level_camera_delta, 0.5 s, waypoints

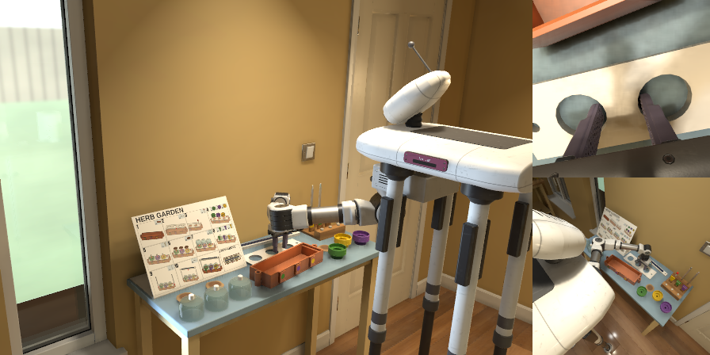R 84 886 1967, 0 100 0, -75 0 -66, 45. Base. Camera 900, 1 28 96, 100 -3 0

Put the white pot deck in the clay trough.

R500501500500499500481 B500500500
